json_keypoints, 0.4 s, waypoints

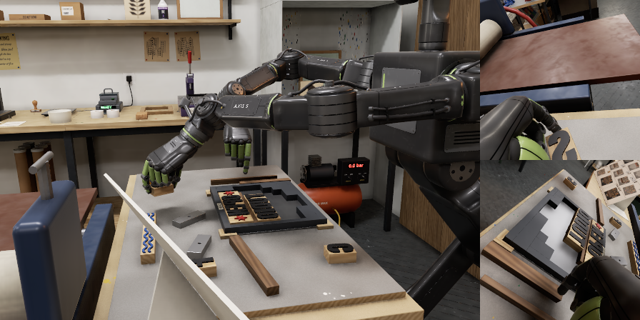R 443 -218 62, 0 0 -100, 3 100 0, 33, tips 15 13 124, 15 80 126, 6 43 74, -10 40 66, -21 39 59. L 676 -52 74, 13 -32 -94, -92 -40 1, 28, tips 15 -18 124, 15 -78 125, 6 -44 65, -10 -41 58, -21 -40 52. Base. Camera 657 906 386, -17 -95 -26, -98 18 -2
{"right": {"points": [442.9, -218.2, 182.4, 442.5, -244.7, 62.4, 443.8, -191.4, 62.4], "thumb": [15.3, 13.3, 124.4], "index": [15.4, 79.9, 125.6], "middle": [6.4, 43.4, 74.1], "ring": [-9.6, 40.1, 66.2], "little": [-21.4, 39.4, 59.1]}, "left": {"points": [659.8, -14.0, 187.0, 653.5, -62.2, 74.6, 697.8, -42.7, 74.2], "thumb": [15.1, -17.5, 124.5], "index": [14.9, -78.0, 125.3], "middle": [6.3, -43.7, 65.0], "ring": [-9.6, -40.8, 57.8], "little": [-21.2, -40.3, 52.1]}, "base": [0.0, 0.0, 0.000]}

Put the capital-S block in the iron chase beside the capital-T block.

{"right": {"points": [442.7, -217.7, 182.6, 442.3, -244.7, 62.6, 443.7, -190.8, 62.6], "thumb": [15.5, 13.4, 124.4], "index": [15.6, 79.6, 125.6], "middle": [6.4, 43.4, 74.2], "ring": [-9.6, 40.2, 66.3], "little": [-21.3, 39.4, 59.3]}, "left": {"points": [583.5, -16.7, 199.2, 577.7, -61.2, 86.7, 609.8, -52.2, 86.4], "thumb": [16.1, -32.1, 122.3], "index": [16.3, -63.2, 123.3], "middle": [6.3, -44.7, 62.6], "ring": [-10.6, -41.9, 56.6], "little": [-20.9, -40.6, 51.5]}, "base": [0.0, -0.1, 0.000]}
